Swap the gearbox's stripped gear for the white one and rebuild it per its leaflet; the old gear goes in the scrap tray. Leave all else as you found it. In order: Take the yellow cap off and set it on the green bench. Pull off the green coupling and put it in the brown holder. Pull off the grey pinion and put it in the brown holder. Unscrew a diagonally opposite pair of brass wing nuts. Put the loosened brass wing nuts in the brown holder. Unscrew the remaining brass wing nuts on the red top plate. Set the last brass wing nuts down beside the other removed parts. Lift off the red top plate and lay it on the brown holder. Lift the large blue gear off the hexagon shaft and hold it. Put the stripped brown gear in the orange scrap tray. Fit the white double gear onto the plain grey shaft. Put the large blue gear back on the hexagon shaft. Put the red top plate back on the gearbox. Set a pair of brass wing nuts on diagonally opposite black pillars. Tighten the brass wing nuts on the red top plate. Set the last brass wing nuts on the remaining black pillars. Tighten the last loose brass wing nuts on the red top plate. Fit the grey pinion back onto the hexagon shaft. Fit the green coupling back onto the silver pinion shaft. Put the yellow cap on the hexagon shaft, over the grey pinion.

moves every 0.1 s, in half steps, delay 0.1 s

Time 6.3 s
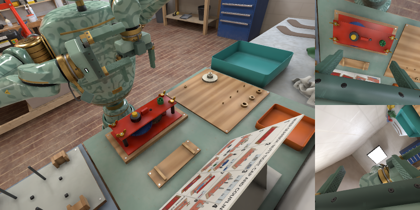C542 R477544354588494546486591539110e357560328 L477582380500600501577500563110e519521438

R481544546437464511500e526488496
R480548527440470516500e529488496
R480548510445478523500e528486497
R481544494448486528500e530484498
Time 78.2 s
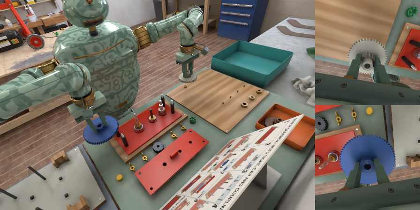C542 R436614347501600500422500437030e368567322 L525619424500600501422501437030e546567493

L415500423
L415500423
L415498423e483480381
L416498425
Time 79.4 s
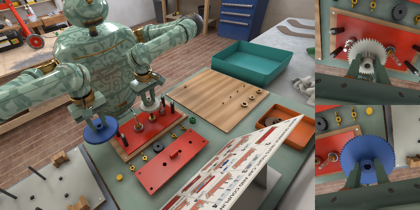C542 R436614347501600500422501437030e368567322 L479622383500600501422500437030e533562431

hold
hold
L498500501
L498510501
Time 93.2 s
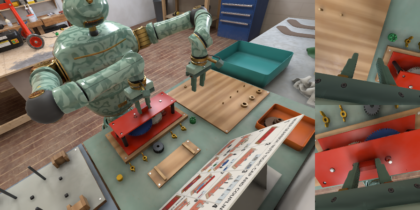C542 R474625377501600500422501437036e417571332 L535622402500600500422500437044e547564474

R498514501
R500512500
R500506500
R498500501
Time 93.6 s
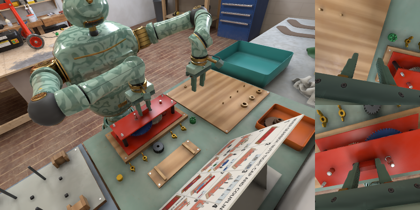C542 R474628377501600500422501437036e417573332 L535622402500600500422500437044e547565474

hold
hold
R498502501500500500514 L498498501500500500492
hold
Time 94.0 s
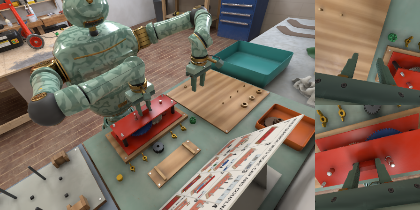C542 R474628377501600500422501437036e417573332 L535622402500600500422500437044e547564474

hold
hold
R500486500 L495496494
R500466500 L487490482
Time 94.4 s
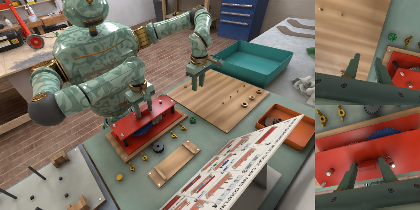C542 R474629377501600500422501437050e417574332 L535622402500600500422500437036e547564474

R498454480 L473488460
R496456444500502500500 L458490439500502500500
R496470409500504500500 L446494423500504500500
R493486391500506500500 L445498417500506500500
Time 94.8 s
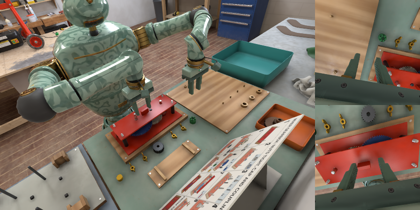C542 R473620369501600500422501438050e414568330 L529620393500600500422500438036e546563465

R492498387500506500500 L445508417498506501500e475496414
R494506386499506498500 L448524422497506500500
R495528398499506498500 L456546436497504500500
R495560415498506501500 L468572452500504500500
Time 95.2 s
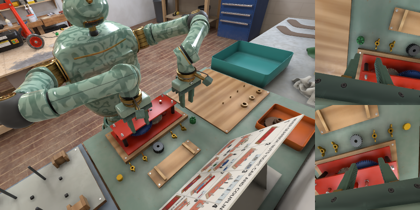C542 R472620345502600500419501441050e403567326 L517624375500600500419500441036e541562446

R497584441498506501500 L479584468500504500500
R498594467497506500500 L490584483497504500500
R499584486 L495568494
R500562497499502498500 L500548500497502500500
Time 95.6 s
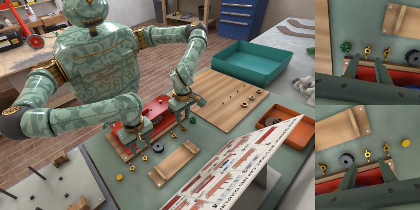C542 R471638334501600500417500445050e400576324 L513640369500600500418500443036e538571436

R498536501 L500528503
R498514501 L500512503
L500502500500500500500
L500498500
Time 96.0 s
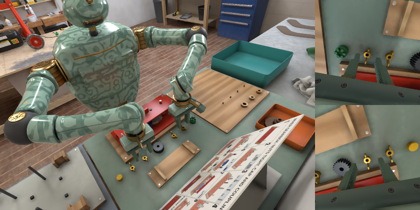C542 R471645333501600499416501445050e400581323 L513646369500600500417500444036e539576436

hold
R500506503500502500486 L498504501
R500514503 L500514503
R500522503500504500500 L500524503500498500500
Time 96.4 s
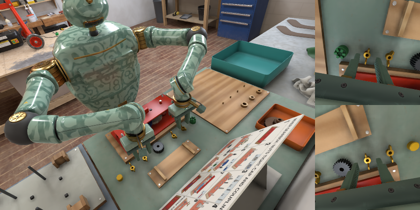C542 R471645334501600499416501446036e400582323 L513646369500600500417500444036e539576436

R500524503 L501526502
R500524503 L498524501
R501520502 L498520501
R500512500 L498514501
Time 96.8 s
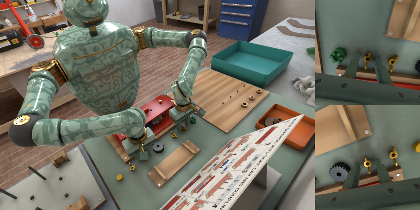C542 R472651334501600499415501447036e400585324 L513652369499600500418500443036e539579435

R498506501
hold
hold
R500498500 L500498500
R500498500500500500464 L500498500500500500464
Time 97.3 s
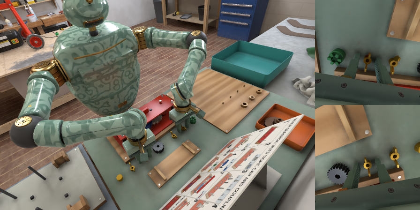C542 R472652334501600499415501447036e400586324 L513653370499600500418500443036e539580435

hold
hold
hold
R500488503 L498490501
R498468501 L498472501
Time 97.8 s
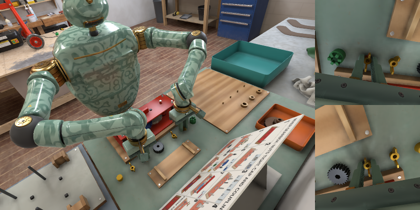C542 R472652334501600499415501447017e400586324 L513653369499600500418500443017e538580435

R497438502500498500500 L500446503500498500500
R495410504500496500500 L497420507500496500500
R487396512501496502500 L494402512500496500500
R478392521501494502500 L491398521500494500500
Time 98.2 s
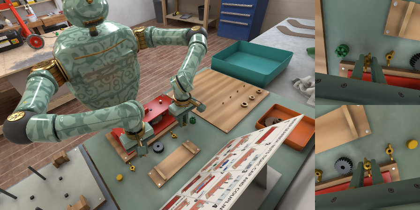C542 R471640334502600499416501446017e399579323 L513643370499600500419499442017e539574437

R463406534500492500500 L484406536
R443428551498492501500 L476420555503494500500
R428456564501492502500 L469442567
R420480573501494502500 L467470573502496499500
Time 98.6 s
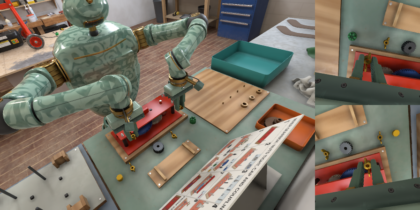C542 R464621341502600499419501442017e393568323 L510624377500600499421499439017e540563443

R418496574501494502500 L469490567500496500500
R423500571501494502500 L478500551
R436500559 L488500531
R453500541502498503500
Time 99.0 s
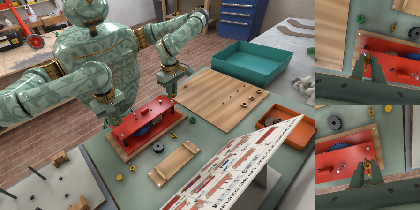C542 R448619356502600499422501438017e383567322 L504620390500600499422500437017e543561452

R472500526
hold
R496500505 L498500501
hold
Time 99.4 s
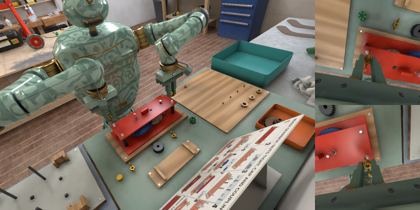C542 R441619362501600500422500437017e381568322 L504620391500600500422500437017e543562452

hold
hold
R500516500 L500516500
R500532500 L500532500
R500536500 L500536500
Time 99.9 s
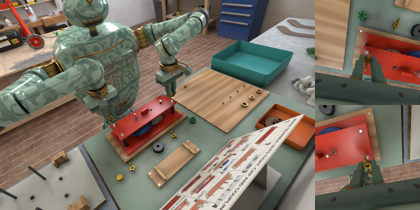C542 R441620362501600500422500437017e381568321 L504621392500600500422500437017e543562452

R500528500 L500530503
R498524501499500498500 L500524503
R500520503 L498520501500500500500
R500514503 L498512501
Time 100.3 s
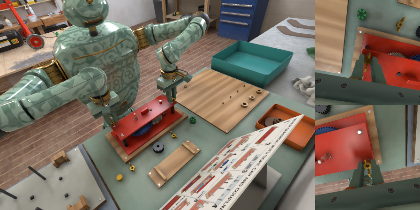C542 R441627362501600500422500437017e382572321 L504628392500600500422500437017e544566452

hold
hold
R500504503500498500533 L498504501501500502533
hold
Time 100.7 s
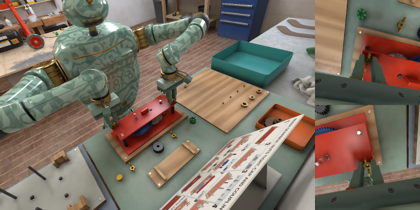C542 R441628362501600499422500437017e382573321 L504629392500600500422500437018e544567451

L500502500500500500500
R498498501
R499492486 L497492517
R502484459 L496484542
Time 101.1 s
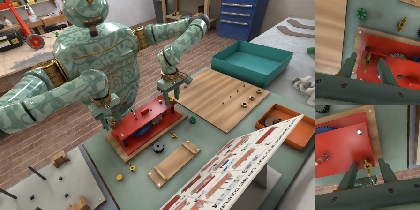C542 R441629362501600499423500437050e382573321 L504630392499600500422500437050e544567451

R492484449 L506484555
R473490456 L525490548
R458496476500502500500 L540496525
R450498502 L549498499
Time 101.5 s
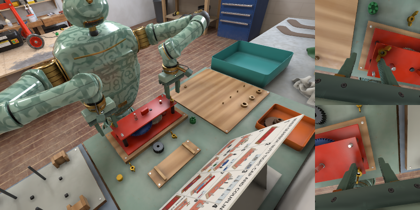C542 R438626352501600499422501437051e374572321 L507627401499600500422499437050e546566461

R454500528 L546498474
R467500546 L532500455
R489502550 L508500450
R518500541 L482500459
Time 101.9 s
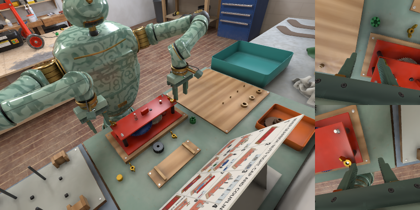C542 R430626359501600499422500438050e367573321 L515627395499600501422500437050e547566461

R536500523 L465500479
R548500498 L452500502
R543500474 L454498528e500494503
R530498456 L467498546
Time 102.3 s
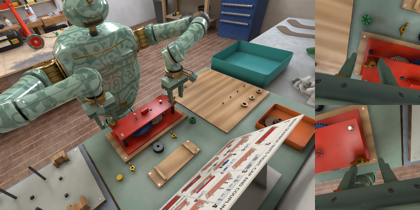C542 R438626361500600499422500437050e377572321 L507627392500600500422500437050e545566454

R508498453 L490500551
R485498459 L516500543
R465500479 L536500523
R452500502 L546500499
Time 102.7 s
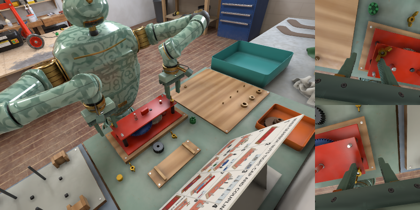C542 R438626352501600500422501437051e374572321 L507627401499600500422499437051e546566461

R454500528 L543500474
R467500546 L532500455
R490500551 L511500450
R516500543 L484500457
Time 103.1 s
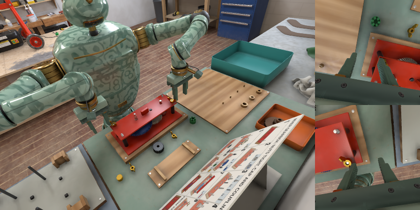C542 R430627359501600499422500438050e367573321 L514628395499600501422500437050e546566461

R536500523 L464498477
R548500498 L452498502
R544500476 L454498528
R530500456 L467500546
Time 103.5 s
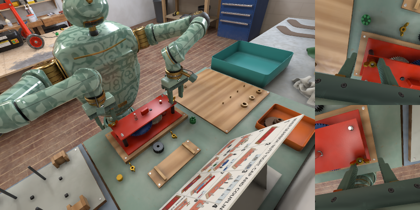C542 R438627361500600499422500437050e377573321 L507628392500600500422500437050e545566454

R508498453 L489500550
R482498459 L516500543
R465500479 L535500524
R452500502 L546500499
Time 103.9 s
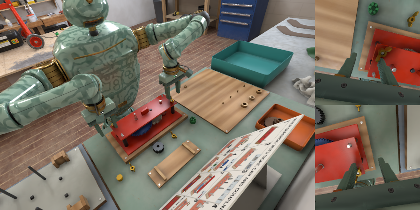C542 R438627352501600500422501437051e374573321 L507628401499600500422499437050e546567461

R454500528 L544498473
R467500546 L532498455
R489500550e523494498 L509500451
R516500543 L482500459e489494454
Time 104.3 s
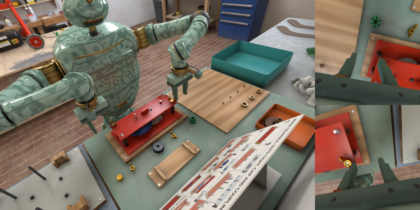C542 R430627359501600499422500438050e367573321 L514628395499600501422500437050e547567461

R536500523 L463500480e490492465
R549500499 L452498502
R544498476 L456498527
R530498456 L467500546
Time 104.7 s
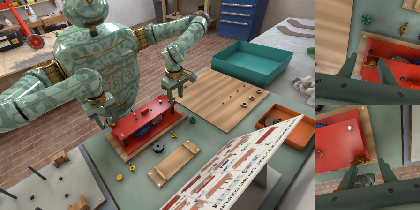C542 R438627361500600499422500437050e377572321 L507628392500600500422500437050e545566454

R509498451 L490500551
R484500457 L516500543
R465500479 L536500523
R452500502500500500500 L546500499
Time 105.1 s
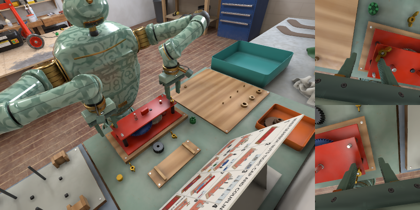C542 R438627352501600500422501437051e374572321 L507628401499600500422499437051e546566461

R454500528 L544500476
R467500546 L532500455
R488500548501490502500 L509500451499490498500
R516500535500474500500 L484498465499476498500
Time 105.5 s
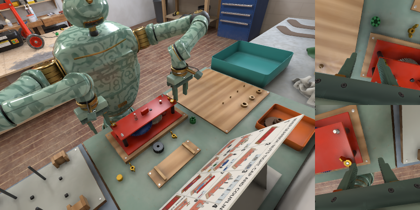C542 R430627359501600499422501437050e367573321 L514628395499600501423500437050e547567461

R536500516500464500500 L462498485499464498500
R550500498500460500500 L448498503499458498500
R553498481500458500500 L446500522500458500500
R549498465500458500500 L450500536498460501500
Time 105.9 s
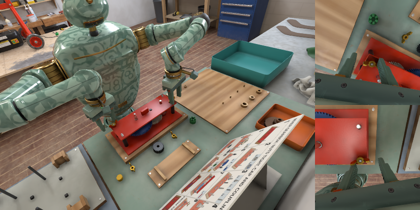C542 R438627361500600499441500419050e377571321 L507628393500600500442500419050e545567454

R530502480500460500500 L469502522498460501500
R498506521499462498500 L500506480500460500500
R484508539500470497500 L516510461501468502500
R489508525502484499500 L510510476
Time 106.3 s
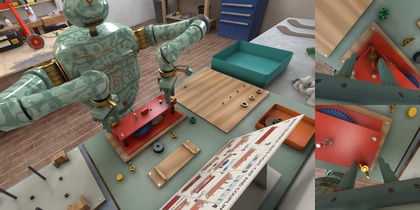C542 R442628360501600499467499406050e381570321 L503629393500600500468500405050e545569453

R496506508500496500500
L500502500
R498500501
hold
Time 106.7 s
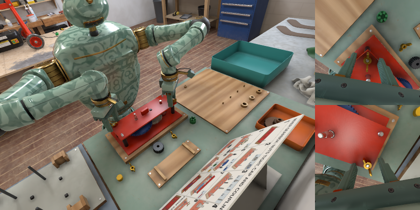C542 R441629362501600499471500404050e382571321 L504630392499600500471500404050e545570451

hold
R498498501500500500460 L498498501500500500460
R498498501500500500460 L498498501500500500460
R500500500500500500465 L498498501500500500460
L500498500499500498483
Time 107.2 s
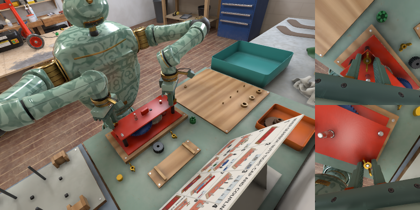C542 R441629362501600499470500404017e381571321 L504630392499600500471500404017e545570451

hold
hold
R501500502500522500500 L500500500500524500500
R501500502500564500500 L500498500500566500500
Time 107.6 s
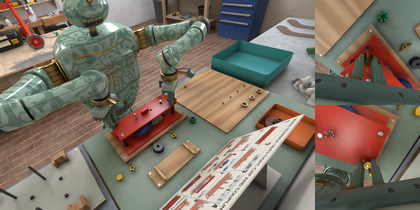C542 R441629362501600499470500404017e382571321 L504630392500600500471500404017e545570451

R501500502500594500500 L500498500500596500500
R501500502500604500500 L500498500500606500500
R501500502499606498500e499516498 L500498500500608500500e497474500
R501500502499608498500 L500498500500608500500
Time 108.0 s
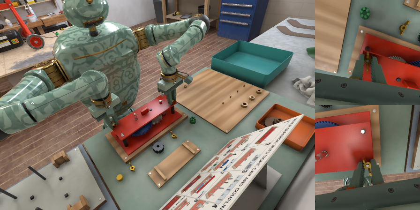C542 R441629362500600500423500436017e382574321 L504630392500600500422500437017e544568451

R501500502500608500500 L500498500500610500500
R501500502502608499500 L500498500500610500500
R500500500502584499500 L500498500500586500500
R500500500500544500500 L498498501500544500500
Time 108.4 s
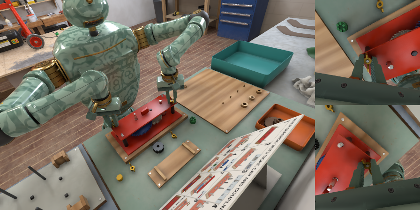C542 R441629362501600499400501508017e382578320 L504630392500600500401500511017e543564451

hold
hold
R500500503500502500519 L498498501500502500519
hold
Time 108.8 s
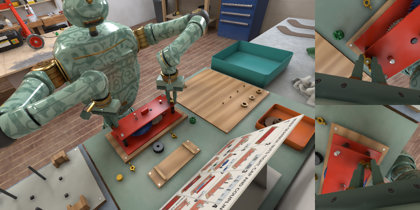C542 R441629362501600500403501526017e382580320 L504630392500600500404499529017e543563451

hold
R500498500 L501500502
R500494500 L501496502
R500478500 L498482501
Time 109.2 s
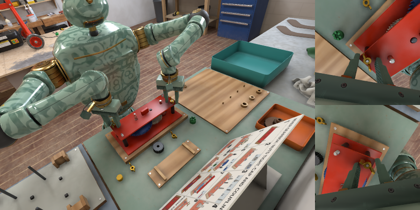C542 R441629362501600500404501527036e382580320 L504630392499600500405499530036e543563451

R502458496499498498500 L498464497500498500500
R515452467499486498500 L497452475500486500500
R532458435500472500500 L496454451500476500500
R541474416501464502500 L495470435500468500500
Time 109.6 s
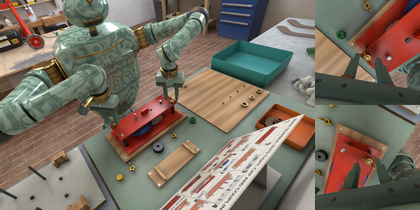C542 R443622359501600499403502523036e382575321 L503624390499600500404499526036e542560450

R542490418500462500500 L496486434500464500500
R540498422499460498500 L497498438499464498500
R536502427499458498500 L495502442499464498500
R534512431497460500500 L494512445500464500500
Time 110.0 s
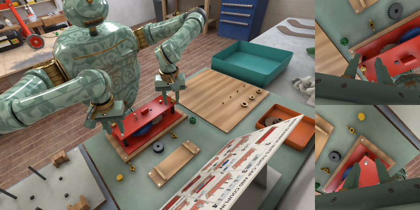C542 R451619342501600500400501496036e382571321 L503620376500600501400500502036e537558440

R533528437497460500500 L496522451498462501500
R528550447499460498500 L498534460497462500500
R522568459499460498500 L498544467499464498500
R513582473499462498500 L497552472499464498500
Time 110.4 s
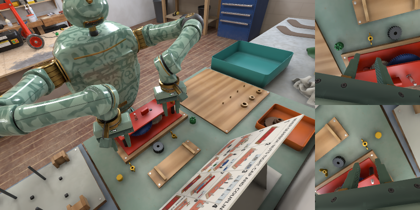C542 R458625329501600500406501467036e386572321 L502624365499600501403499475036e533562431

R508586484499466498500 L498558480499464498500
R503572493499476498500 L499564486500466500500
R500550500499486498500 L500566493498470501500
R498526501 L499554496497478500500
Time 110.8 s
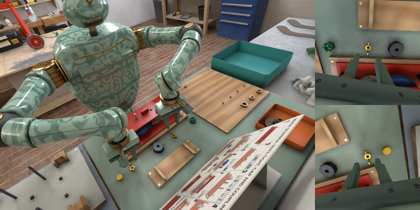C542 R460641324501600500416501446036e388579321 L502637360500600501413500451036e531570426

R498508501500498500500 L500538500499486498500
L498520501
L498506501500498500500
hold
